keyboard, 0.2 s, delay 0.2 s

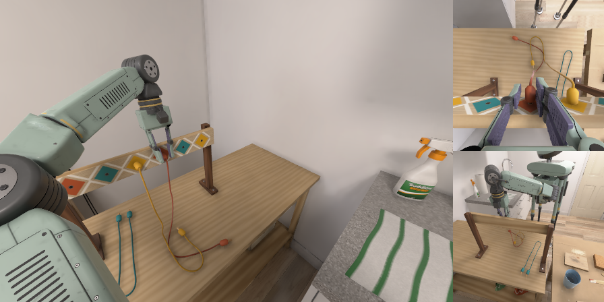R -200 286 459, 12 98 -14, -76 0 -65, 27. Base. Camera 1361, 0 51 86, 100 0 0

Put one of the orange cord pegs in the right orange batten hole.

> d9 r4 s13 i8 j6 B 0 0 0.1
